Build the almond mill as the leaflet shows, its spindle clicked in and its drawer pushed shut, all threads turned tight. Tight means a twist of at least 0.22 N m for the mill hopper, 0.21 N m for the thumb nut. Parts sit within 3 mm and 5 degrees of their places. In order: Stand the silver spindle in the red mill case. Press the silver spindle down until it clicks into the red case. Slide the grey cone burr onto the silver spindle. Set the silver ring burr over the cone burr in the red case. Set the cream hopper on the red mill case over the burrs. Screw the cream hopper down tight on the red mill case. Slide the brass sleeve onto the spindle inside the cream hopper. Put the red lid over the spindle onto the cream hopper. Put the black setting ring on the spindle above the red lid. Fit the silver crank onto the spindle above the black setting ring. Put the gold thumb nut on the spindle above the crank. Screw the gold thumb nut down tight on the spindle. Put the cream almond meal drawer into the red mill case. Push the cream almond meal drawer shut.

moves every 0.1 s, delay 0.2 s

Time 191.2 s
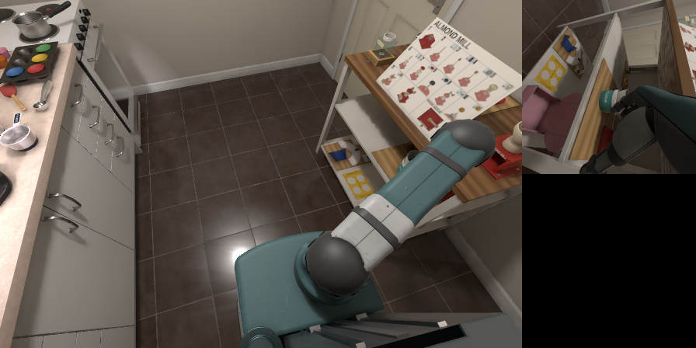C558 R649719351562577488520500598063t515493624i515600625m506544574e603589320 E488558

R500519500e500519500
R500519500e500519500
R500518500e500518500
R500518500e500518500
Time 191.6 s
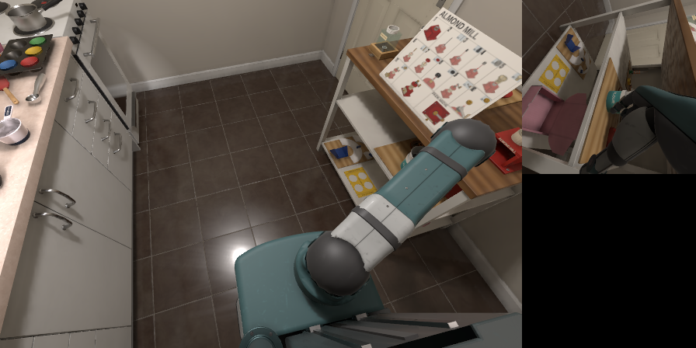C558 R649719351562577488520500598063t515493624i515600625m506544574e603590320 E488558

R500519500e500519500
R500519500e500519500
R500518500e500518500
R500518500e500518500
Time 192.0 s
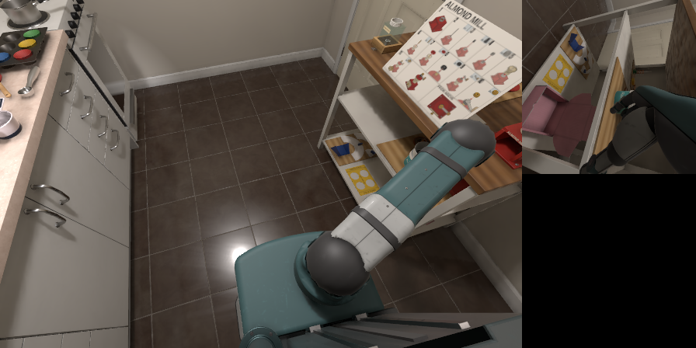C558 R649719351562577488520500598063t515493624i515600625m506544574e603590320 E488558

R500518500e500518500
R500518500e500518500
R500518500e500518500
R500517500e500517499
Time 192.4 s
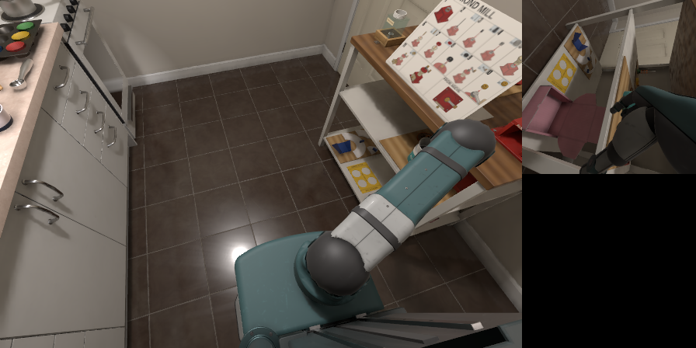C558 R649719351562577488520500598063t515493624i515600625m506544574e603590320 E488558

R500519500e500519500
R500518500e500518500
R500517500e500517500
R500517500e500517500
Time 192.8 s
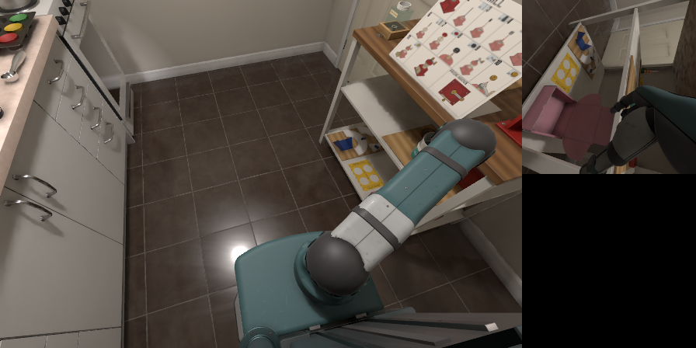C558 R649719351562577488520500598063t515493624i515600625m506544574e603590320 E488558

R500518500e500518500
R500518500e500518500
R500518500e500518500
R500518500e500518500
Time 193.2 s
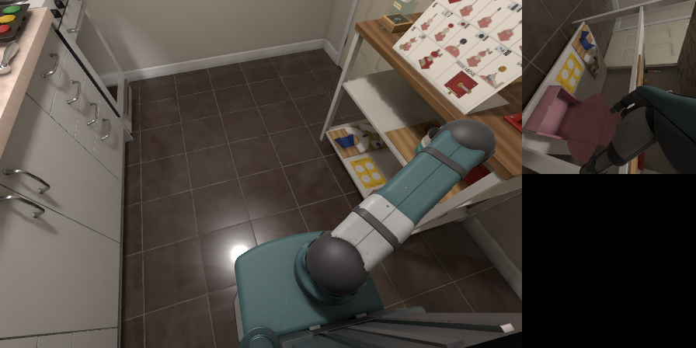C558 R649719351562577488520500598063t515493624i515600625m506544574e603589320 E488558

R500517500e500517500
R499515500e499515499
R499513500e498513499
R500509500e499510499
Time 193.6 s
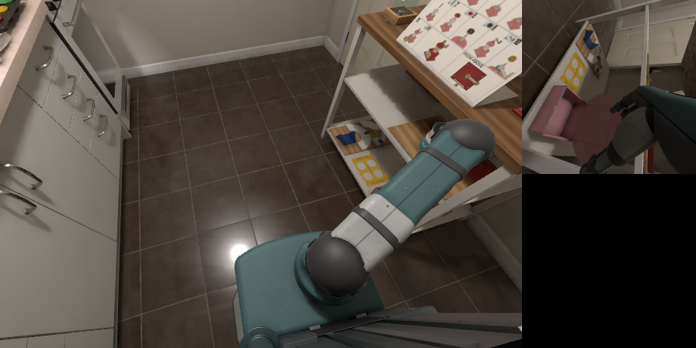C558 R649719351562577488520500598063t515493624i515600625m506544574e603589320 E488558

R501505500e500505499
hold
R500501500
hold
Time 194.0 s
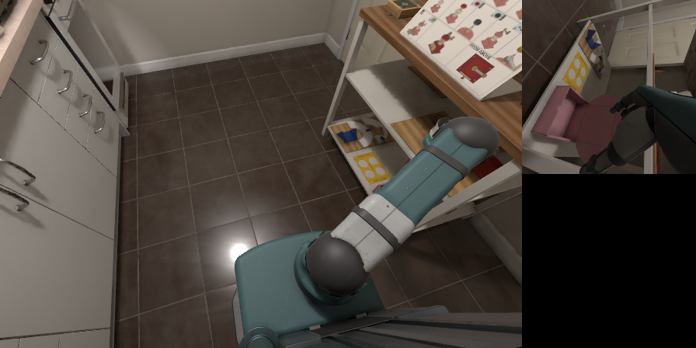C558 R649717351562577488520500598063t515493624i515600625m506544574e602587320 E488558

hold
R500501500
R500503500
R500506500e500505500
R500509500e500509500
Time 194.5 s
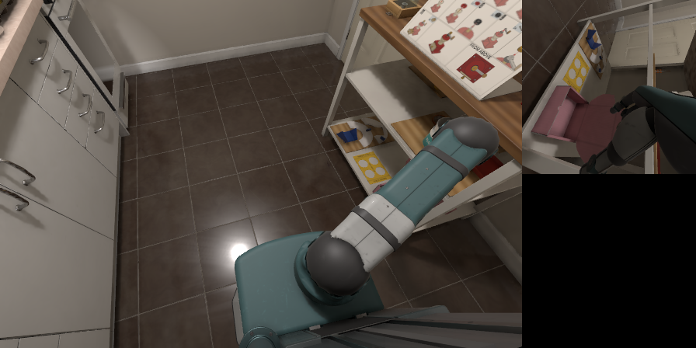C558 R649718351562577488520500598063t515493624i515600625m506544574e603587320 E488558

R500512500e500512500
R500515500e500515500
R500519500e500518500
R500521500e500521500
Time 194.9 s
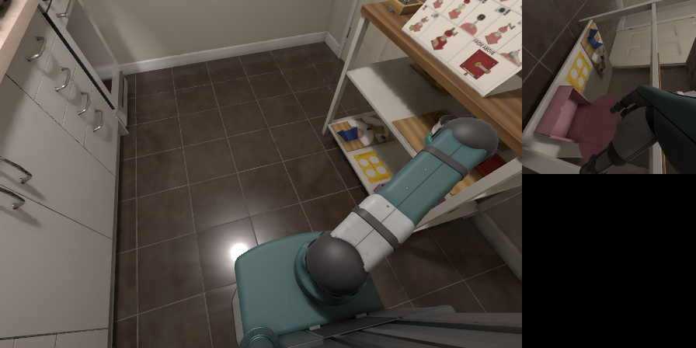C558 R649718351562577488520500598063t515493624i515600625m506544574e603587320 E488558

R500524500e501524500
R500525500e501524501
R500521500e500521500
R499520500e500520500
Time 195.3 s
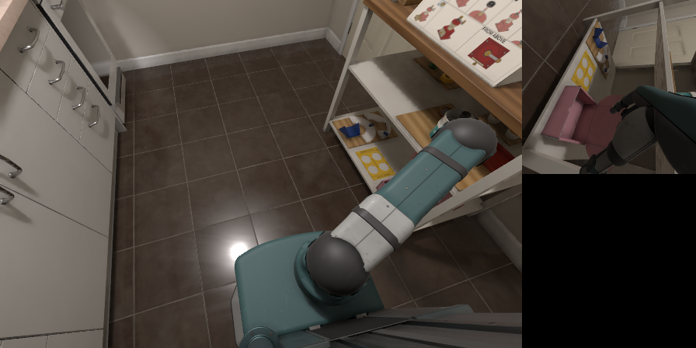C558 R649719351562577488520500598063t515493624i515600625m506544574e603587320 E488558

R499520500e500520500
R500519500e500519500
R500519500e500519500
R500519500e500519500
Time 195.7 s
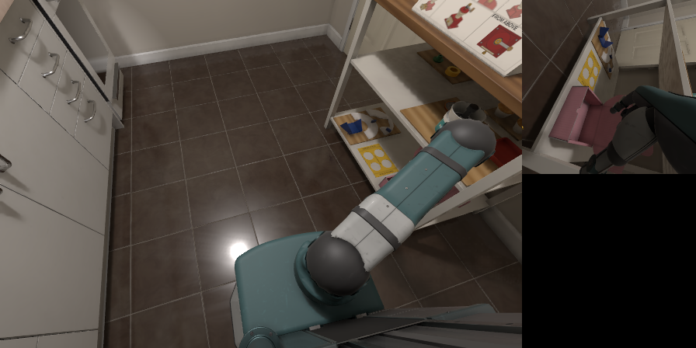C558 R649719351562577488520500598063t515493624i515600625m506544574e603588320 E488558

R500518500e500518500
R500518500e500518500
R500519500e500518500
R500519500e500519500
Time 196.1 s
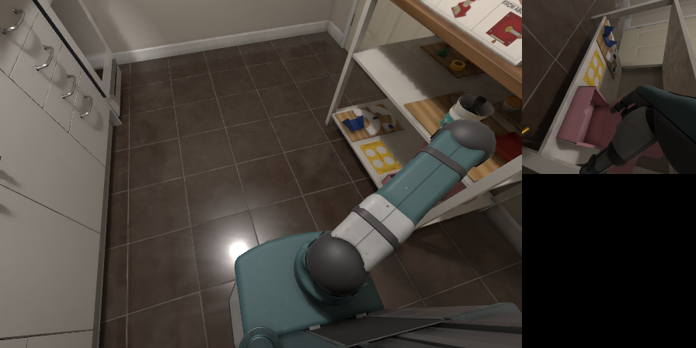C558 R649719351562577488520500598063t515493624i515600625m506544574e603589320 E488558

R500517500e499517499
R500519500e499519499
R500522500e500521500
R500521500e500521500
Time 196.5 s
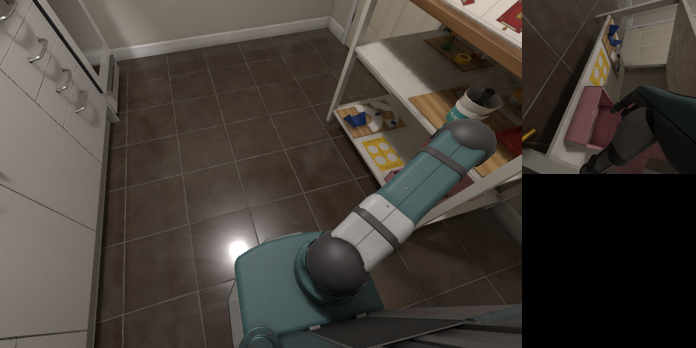C558 R649719351562577488520500598063t515493624i515600625m506544574e603588320 E488558

R500521500e500521500
R500521500e500521500
R500520500e500520500
R500520500e500520500
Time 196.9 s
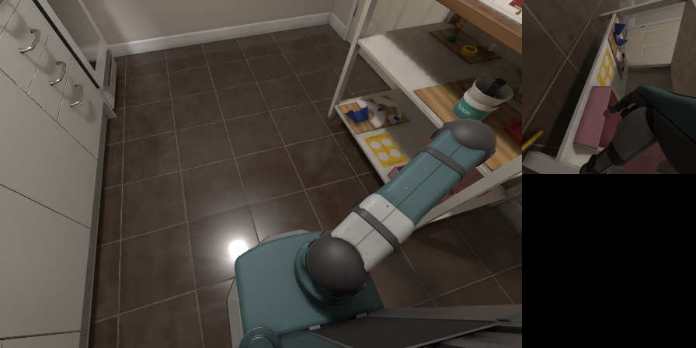C558 R649719351562577488520500598063t515493624i515600625m506544574e603589320 E488558

R500521500e500520500
R500519500e500519500
R500518500e500518500
R500518500e500518500
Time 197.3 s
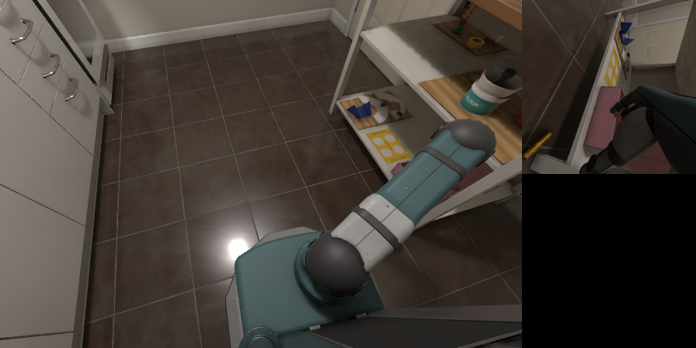C558 R649719351562577488520500598063t515493624i515600625m506544574e603588320 E488558

R500518500e500518500
R500519500e500519500
R500520500e500520500
R500520500e500520500
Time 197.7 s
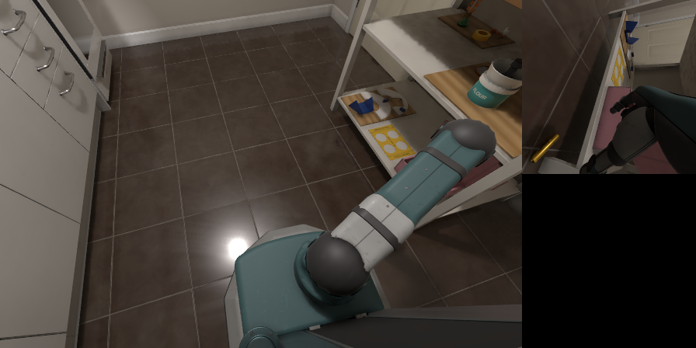C558 R649719351562577488520500598063t515493624i515600625m506544574e603589320 E488558

R500519500e500519500
R500518500e500518500
R500518500e500517500
R500518500e500518500
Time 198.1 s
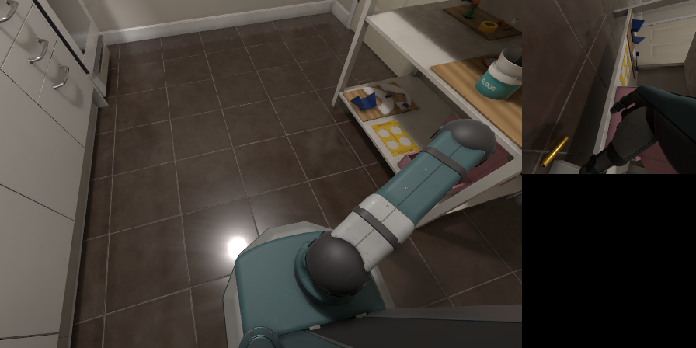C558 R649719351562577488520500598063t515493624i515600625m506544574e603589320 E488558

R500518500e500518500
R499518500e500517500
R499517500e500517500
R500517500e500517500
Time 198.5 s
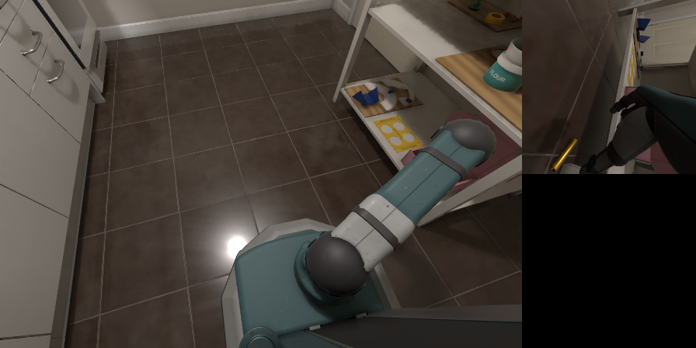C558 R649719351562577488520500598063t515493624i515600625m506544574e603589320 E488558

R500515500e499516499
R500513500e498513498
R500509500
R500506500e500506500
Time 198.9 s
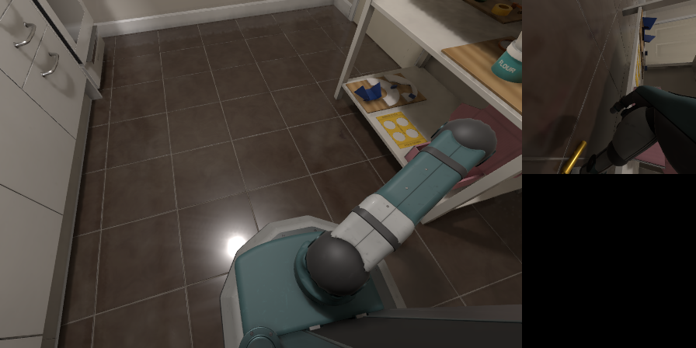C558 R649718351562577488520500598063t515493624i515600625m506544574e603587320 E488558

hold
hold
hold
R502503497505506504500t500512500i500486501
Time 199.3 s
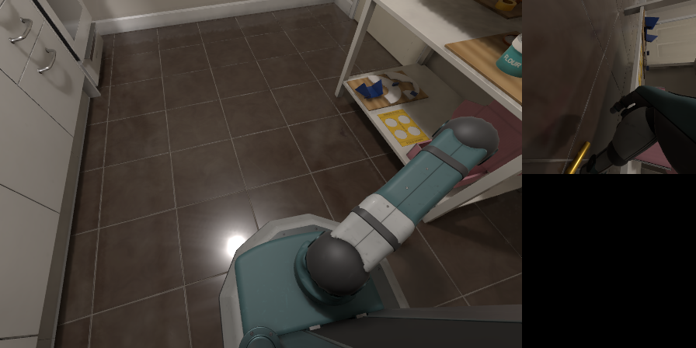C558 R649717351562577488520500598063t515493624i515600625m506544574e602587320 E488558

R504506493511512507500
R505506493513515508500t500511500i500488500
R505505494514515508500t500509499i500491499
R506504494514514507500t500511500i500490500
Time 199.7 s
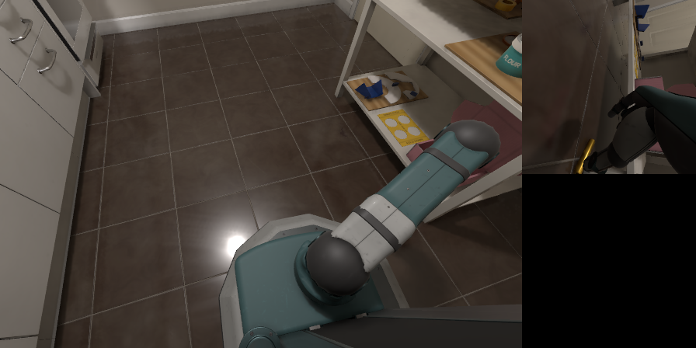C558 R650719349554584489534490593045t516505625i515587626m506544574e604589319 E488558

R505504494513514507500t500511500i500488500
R505504494514514508500t500511500i500488500
R505504494514514508500t500509500i500489500
R505503495514513507500t500509500i500494500
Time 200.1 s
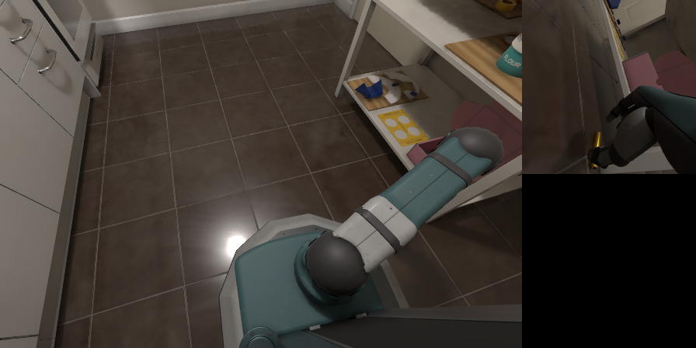C558 R652721347544590496553478582030t515515625i515576626m506544574e606591317 E488558

R506503495514513507500t500499500
R506503494514514507500t500504499i500493499m500500498
R505503495515513507500t500501500i500498500m500500501
R505503495515513507500t500506499i500495499m500500499
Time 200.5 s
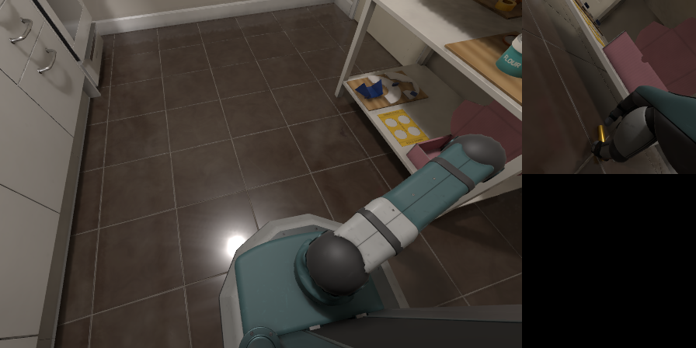C558 R654723345532594510573468560019t515522624i515568626m506544574e609594314 E488558

R505503494515513507500t500503500i500502500m500500501
R505504494515513507500
R505504495515513507500m500500501
R505503494515513507500
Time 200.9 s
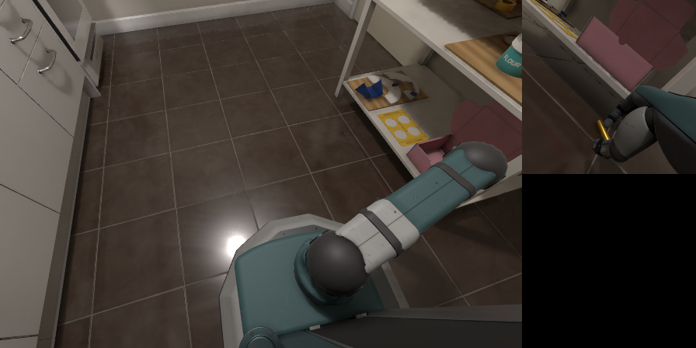C558 R655724344526593524585466539013t516526624i515565625m506543573e611596312 E488558

R505503494515512507500
R506504495515512506500
R505504494516512506500
R505504494516512506500
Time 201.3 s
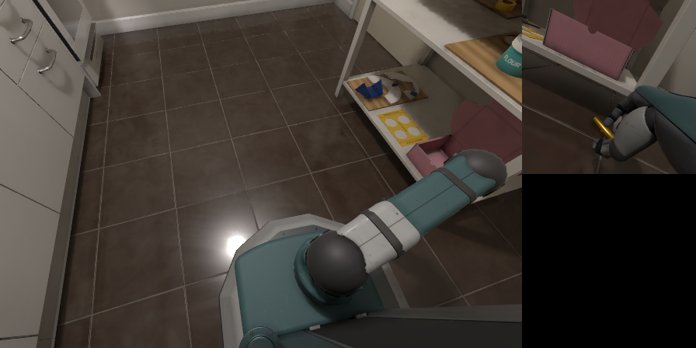C558 R658725342523588543595470511014t516526624i515567625m506543574e613601310 E488558

R506504494516512506500
R505505494516512507500
R505505494516512507500
R506506493516512506500
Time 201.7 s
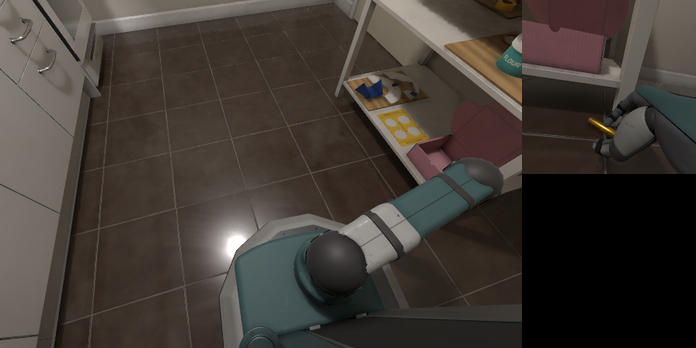C558 R660727341524579557597478490014t516526624i515567625m506543574e615605308 E488558

R508506493516511505500
R510507493514510505500
R512507492511508504500
R513507492506506502500
